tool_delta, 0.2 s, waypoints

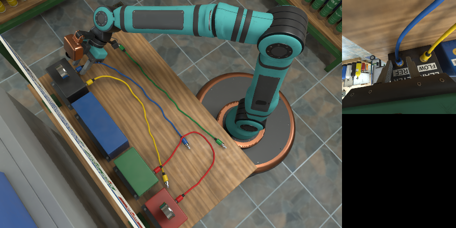R -269 942 499, -55 70 -45, 64 0 -77, 38. Camera 990, 7 94 32, 100 -8 0

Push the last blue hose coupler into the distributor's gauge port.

R501504487499500499500
